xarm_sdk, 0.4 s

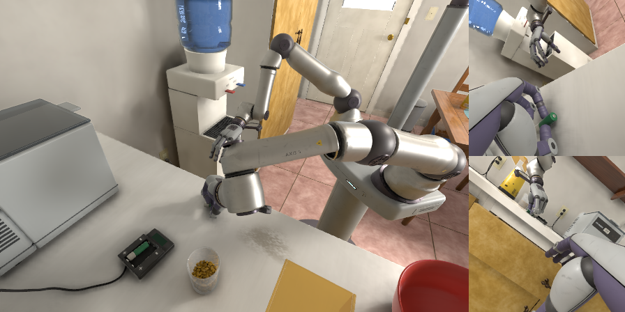R 579 -162 121, 36 38 -85, 59 62 52, 106, tips 17 -12 136, 28 115 137, 5 116 138, -18 116 134. L 692 132 184, 36 -12 -93, 14 99 -7, 0, tips 18 -38 113, 24 -62 113, 6 -33 83, -11 -28 73. Camera 747 550 700, -22 -76 -61, -97 25 3
right.set_servo_cartesian([579.2, -162.1, 121.2, 148.6, 0.1, 136.2])
right.set_gripper_position(850)
right.move_thumb(16.5, -12.3, 135.7)
right.move_index(28.4, 115.1, 136.9)
right.move_middle(5.5, 116.0, 137.8)
right.move_ring(-17.6, 115.9, 133.8)
left.set_servo_cartesian([691.7, 132.0, 184.5, -175.4, 21.8, 173.4])
left.set_gripper_position(0)
left.move_thumb(17.6, -37.6, 112.9)
left.move_index(24.1, -61.8, 113.3)
left.move_middle(5.5, -32.7, 83.0)
left.move_ring(-11.0, -28.5, 72.9)

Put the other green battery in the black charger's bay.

right.set_servo_cartesian([579.4, -162.3, 120.9, 148.6, 0.1, 136.2])
right.move_thumb(16.4, -12.1, 135.7)
right.move_index(28.8, 115.8, 136.8)
right.move_middle(5.5, 116.2, 137.8)
right.move_ring(-17.7, 115.9, 133.8)
left.set_servo_cartesian([692.5, 134.5, 205.5, -175.8, 21.7, 173.7])
left.set_gripper_position(3)
left.move_thumb(17.6, -39.1, 111.7)
left.move_index(24.1, -58.8, 112.3)
left.move_middle(5.5, -32.7, 82.8)
left.move_ring(-10.9, -28.5, 72.7)
